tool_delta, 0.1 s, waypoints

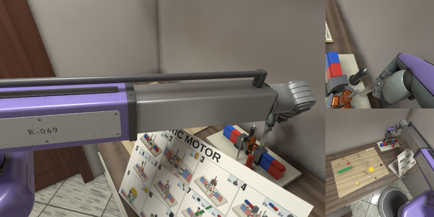R 363 459 529, 1 100 2, 40 -3 92, 0, tips 16 38 122, 16 63 122, 7 33 70, -8 29 64, -17 31 57. Base. Camera 584, -2 57 82, 100 3 0

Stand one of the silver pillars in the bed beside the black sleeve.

R500500519501499500500t501512495i502487497m500500501r500500499l501500502 B500500500
